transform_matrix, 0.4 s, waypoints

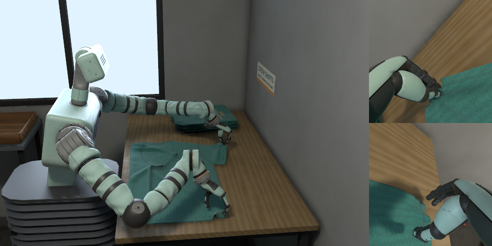R 577 -257 35, 0 0 -100, 82 -57 0, 54, tips 10 6 103, 19 74 107, 3 71 105. L 701 230 56, 0 0 -100, -100 0 0, 0, tips 12 -32 105, 18 -41 105, 3 -40 106. Base. Camera 352 -1413 856, 9 92 -38, 100 -10 0
right matrix: 0.571 0.821 0.002 0.577 0.821 -0.571 0.003 -0.257 0.003 0.000 -1.000 0.035; gripper: 0.054; thumb: 0.010 0.006 0.103; index: 0.019 0.074 0.107; middle: 0.003 0.071 0.105
left matrix: 0.001 -1.000 0.001 0.701 -1.000 -0.001 0.001 0.230 -0.001 -0.001 -1.000 0.056; gripper: 0.000; thumb: 0.012 -0.032 0.105; index: 0.018 -0.041 0.105; middle: 0.003 -0.040 0.106
base: 0.000 0.000 0.000

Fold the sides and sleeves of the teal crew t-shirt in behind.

right matrix: 0.571 0.821 0.002 0.577 0.821 -0.571 0.003 -0.257 0.003 0.000 -1.000 0.036; gripper: 0.052; thumb: 0.013 0.007 0.104; index: 0.018 0.072 0.105
left thumb: 0.018 -0.071 0.080; index: 0.014 -0.016 0.089; middle: 0.005 -0.025 0.096
